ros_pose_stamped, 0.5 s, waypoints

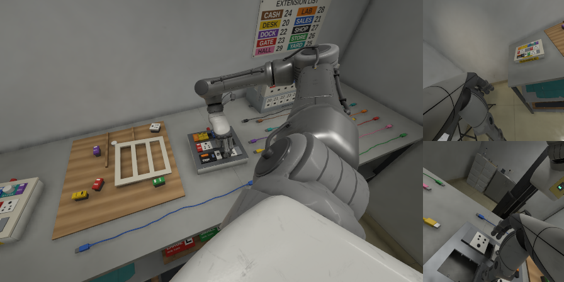R 372 -502 82, -4 2 -100, -81 59 4, 75, tips 11 5 134, 25 96 136, 7 96 135, -11 43 70. L 406 562 310, 0 0 -100, -100 0 0, 104, tips 9 10 133, 25 -112 135, 6 -113 135, -11 -113 131. Base. Head -52 46. Camera 101 -64 643, 42 -55 -72, -79 -61 0
right_pose: {position: {x: 0.3720, y: -0.5021, z: 0.0824}, orientation: {x: 0.452, y: -0.892, z: -0.017, w: 0.014}}
right_gripper: {position: 0.0749}
right_thumb: {thumb_x: 0.0111, thumb_y: 0.0050, thumb_z: 0.1339}
right_index: {index_x: 0.0254, index_y: 0.0961, index_z: 0.1358}
right_middle: {middle_x: 0.0068, middle_y: 0.0961, middle_z: 0.1352}
right_ring: {ring_x: -0.0106, ring_y: 0.0431, ring_z: 0.0703}
left_pose: {position: {x: 0.4055, y: 0.5615, z: 0.3101}, orientation: {x: 0.707, y: -0.707, z: -0.001, w: 0.001}}
left_gripper: {position: 0.1037}
left_thumb: {thumb_x: 0.0088, thumb_y: 0.0099, thumb_z: 0.1331}
left_index: {index_x: 0.0249, index_y: -0.1125, index_z: 0.1348}
left_middle: {middle_x: 0.0065, middle_y: -0.1126, middle_z: 0.1353}
left_ring: {ring_x: -0.0114, ring_y: -0.1132, ring_z: 0.1313}
base: {forward: 0.0000, left: 0.0000, turn_left: 0.000}
head: {pan: -0.916, tilt: 0.801}

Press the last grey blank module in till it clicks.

right_pose: {position: {x: 0.3712, y: -0.5011, z: 0.0596}, orientation: {x: 0.452, y: -0.892, z: -0.019, w: 0.014}}
right_gripper: {position: 0.0756}
right_thumb: {thumb_x: 0.0111, thumb_y: 0.0049, thumb_z: 0.1338}
right_index: {index_x: 0.0254, index_y: 0.0959, index_z: 0.1357}
right_middle: {middle_x: 0.0068, middle_y: 0.0959, middle_z: 0.1353}
right_ring: {ring_x: -0.0106, ring_y: 0.0431, ring_z: 0.0706}
left_pose: {position: {x: 0.4051, y: 0.5628, z: 0.3096}, orientation: {x: 0.707, y: -0.707, z: -0.001, w: 0.001}}
base: {forward: 0.0000, left: 0.0001, turn_left: 0.000}
head: {pan: -0.914, tilt: 0.801}
